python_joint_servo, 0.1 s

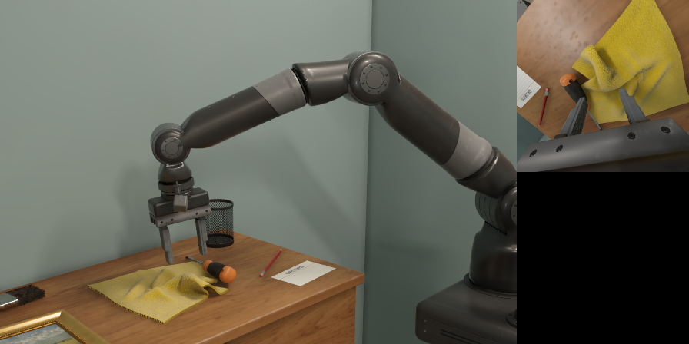R joints -54 45 3 67 -4 74 76, 443 562 72, -4 -11 -99, 32 94 -11, 59. Camera -591 1361 531, 70 -68 -22, -70 -72 -1
arm.servo_j([-0.940, 0.784, 0.053, 1.177, -0.069, 1.290, 1.330])
arm.gripper.move(0.059)

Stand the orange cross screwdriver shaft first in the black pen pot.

arm.servo_j([-0.897, 0.629, 0.081, 1.395, -0.061, 1.145, 1.237])
arm.gripper.move(0.055)
